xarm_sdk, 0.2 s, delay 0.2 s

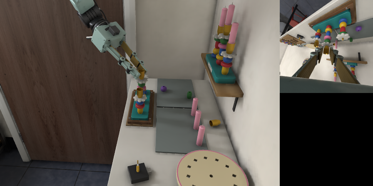R 636 561 179, 67 -52 -53, 61 79 0, 31. Base. Camera 711 -254 599, -7 84 -54, 100 8 -1
arm.set_servo_cartesian([636.3, 560.5, 178.9, -180.0, 58.1, 142.4])
arm.set_gripper_position(149)
base.move(0.0, 0.0, 0.0)

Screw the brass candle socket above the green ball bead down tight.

arm.set_servo_cartesian([636.3, 559.5, 179.9, -180.2, 56.0, 142.2])
arm.set_gripper_position(183)
